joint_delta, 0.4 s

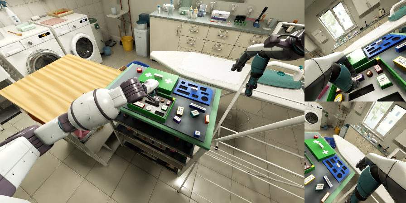R joints 73 61 -30 131 -121 97 -130, 606 -282 277, 0 0 -100, 100 0 0, 119, tips 21 -14 152, 30 130 154, 6 130 155. L joints 58 40 -50 124 18 -74 49, 668 69 51, 22 -7 -97, -95 23 -23, 2, tips 21 -44 153, 24 -76 155, 9 -55 82. Torso joints 477. Camera 194 11 574, 64 9 -77, 14 -99 0

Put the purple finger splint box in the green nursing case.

L499500500499499502500501t500501500i500499500m500500500
